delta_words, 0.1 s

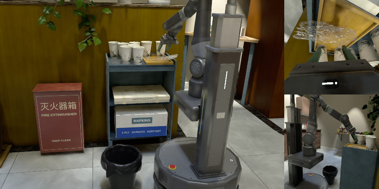R 166 368 1984, -31 83 46, -83 0 -56, 70. Base. Camera 1229, 1 35 94, 100 -3 0

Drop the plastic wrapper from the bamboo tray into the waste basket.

R left 3 down 14 away 5 B500500500
